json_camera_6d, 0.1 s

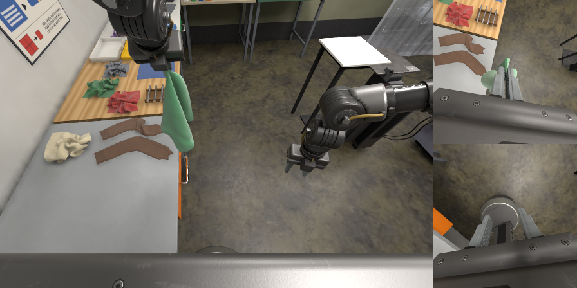R 281 95 644, 0 59 81, 97 19 -13, 50. L -136 -215 496, -7 -4 100, 99 -10 7, 5. Base. Head 0 54. Camera 1617, 0 -58 -81
{"right": {"position": [0.281, 0.095, 0.644], "rotation": [0.231, -0.787, 0.571, 0.973, 0.189, -0.132], "gripper": 0.050}, "left": {"position": [-0.136, -0.215, 0.496], "rotation": [-0.094, -0.995, -0.042, 0.993, -0.096, 0.067], "gripper": 0.005}, "base": [0.000, 0.000, 0.000], "head": [0.001, 0.950]}

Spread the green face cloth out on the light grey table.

{"right": {"position": [0.281, 0.095, 0.643], "rotation": [0.231, -0.788, 0.571, 0.973, 0.189, -0.132], "gripper": 0.050}, "left": {"position": [-0.136, -0.215, 0.496], "rotation": [-0.091, -0.995, -0.042, 0.993, -0.094, 0.066], "gripper": 0.000}, "base": [0.000, 0.000, 0.000], "head": [0.002, 0.949]}
